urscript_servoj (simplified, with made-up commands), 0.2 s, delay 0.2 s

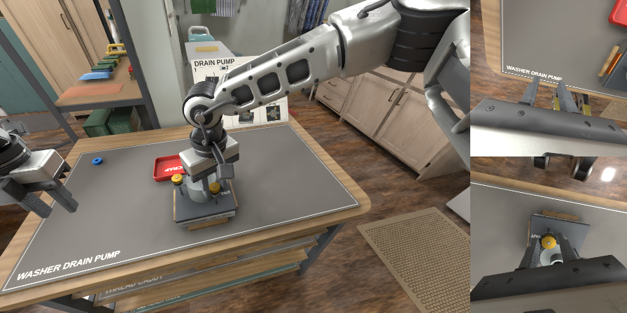R joints 113 12 -118 100 -69 65 50, 400 -15 123, 0 0 -100, -45 89 0, 36. L joints 103 69 -100 119 -85 90 -127, 375 290 157, 0 0 -100, 8 -100 0, 36. Torso joints 366. Base. Camera 122 -15 466, 73 -13 -67, -18 -98 0
right: servoj([1.9759, 0.2156, -2.0636, 1.7452, -1.2101, 1.1349, 0.8803])
right: rq_move(172)
left: servoj([1.8055, 1.2129, -1.7501, 2.0736, -1.4792, 1.5667, -2.2111])
left: rq_move(172)
set_torso([0.366])
set_base([0.000, 0.000, 0.0000])

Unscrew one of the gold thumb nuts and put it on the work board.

right: servoj([1.9739, 0.2167, -2.0613, 1.7451, -1.2120, 1.1368, 0.8635])
right: rq_move(255)
